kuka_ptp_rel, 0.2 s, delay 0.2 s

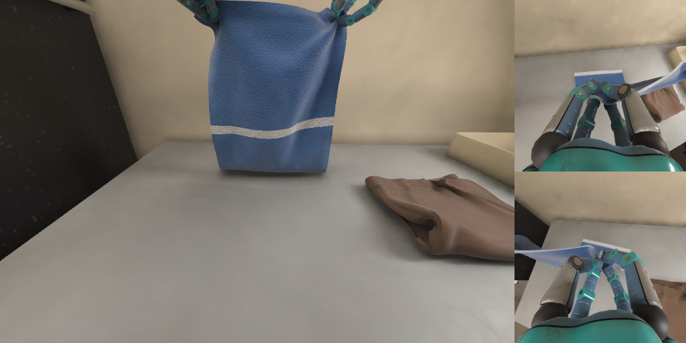R joints 105 62 -85 110 -112 54 33, 570 -134 1150, 71 27 -65, -35 -66 -67, 5, tips 0 -4 120, 13 0 122, 0 14 124, -4 0 127. L joints 105 55 -85 103 -108 48 26, 582 81 1152, 67 -38 -64, 26 -69 68, 1, tips 0 10 124, 8 0 126, 0 -5 127, -7 0 124. Torso joints 449. Base. Head 0 29. Camera 168 0 1068, 88 0 -48, 0 -100 0

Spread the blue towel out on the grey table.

R: PTP_REL {A1 -0.07, A2 0.04, A3 -0.01, A4 0.09, A5 -0.11, A6 -0.02, A7 0.07}
R: GRIP(0.1)
L: GRIP(0.0)
